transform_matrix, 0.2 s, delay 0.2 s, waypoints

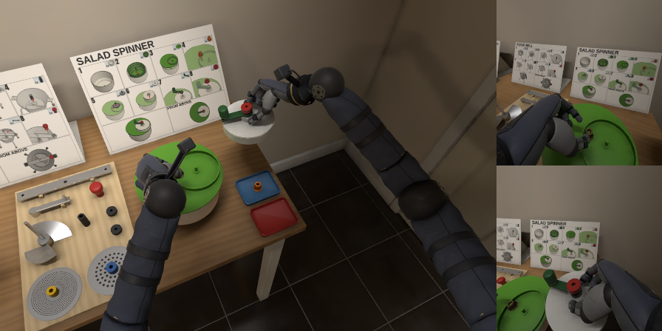R 766 -105 245, 7 60 -80, 99 -11 0, 17, tips 16 26 124, 15 69 126, 6 45 62, -10 43 56, -22 42 51. L 726 120 187, 39 -47 -79, -81 -58 -5, 14, tips 15 -26 124, 15 -67 125, 6 -44 74, -10 -40 66, -22 -39 60. Base. Camera 226 172 856, 52 -27 -81, -42 -91 3
right matrix: 0.091 0.993 0.069 0.766 0.795 -0.114 0.596 -0.105 0.600 0.000 -0.800 0.245; gripper: 0.017; thumb: 0.016 0.026 0.124; index: 0.015 0.069 0.126; middle: 0.006 0.045 0.062; ring: -0.010 0.043 0.056; little: -0.022 0.042 0.051
left matrix: 0.434 -0.814 0.386 0.726 -0.666 -0.578 -0.471 0.120 0.607 -0.053 -0.793 0.187; gripper: 0.014; thumb: 0.015 -0.026 0.124; index: 0.015 -0.067 0.125; middle: 0.006 -0.044 0.074; ring: -0.010 -0.040 0.066; little: -0.022 -0.039 0.060
base: 0.000 0.000 0.000

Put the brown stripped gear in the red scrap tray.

right matrix: 0.084 0.994 0.063 0.766 0.795 -0.105 0.597 -0.105 0.600 0.000 -0.800 0.245; gripper: 0.001; thumb: 0.019 0.061 0.109; index: 0.021 0.032 0.110; middle: 0.006 0.045 0.063; ring: -0.010 0.042 0.056
left matrix: 0.478 -0.793 0.379 0.726 -0.625 -0.610 -0.488 0.119 0.617 -0.004 -0.787 0.180; gripper: 0.015; thumb: 0.015 -0.025 0.125; middle: 0.006 -0.043 0.074; little: -0.021 -0.039 0.059
base: -0.001 0.000 0.000
